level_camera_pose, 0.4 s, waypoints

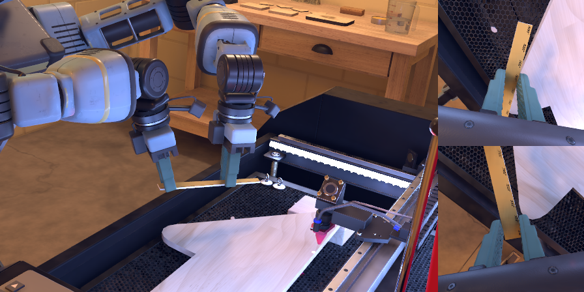R -51 505 1033, 26 96 10, 32 1 -95, 22. L 64 508 1073, 0 100 -1, 33 -1 -94, 17. Camera 1386, 3 38 92, 100 -9 0
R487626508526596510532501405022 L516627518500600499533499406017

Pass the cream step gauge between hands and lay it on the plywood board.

R487626508526596510532501405000 L516627518500600499533499406029
